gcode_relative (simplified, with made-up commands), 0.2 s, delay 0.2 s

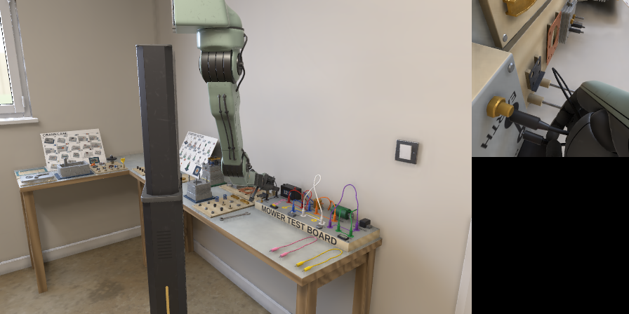R 451 588 74, 90 11 -43, -12 99 1, 0, tips 18 48 129, 25 63 131, 9 54 77, -14 51 69. Base. Camera -58 -1091 671, 16 96 -23, 99 -16 0

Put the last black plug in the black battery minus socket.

G91 G1 X0.2 Y1.6 Z9.6
